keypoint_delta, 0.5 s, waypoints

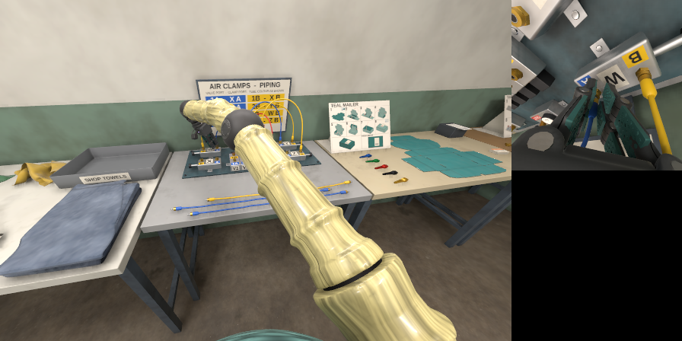R -246 428 900, 30 90 31, -75 2 67, 13. Base. Head -18 34. Camera 509, 0 56 83, 100 0 0

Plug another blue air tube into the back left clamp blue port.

R500519500495500503504500495 B500500500
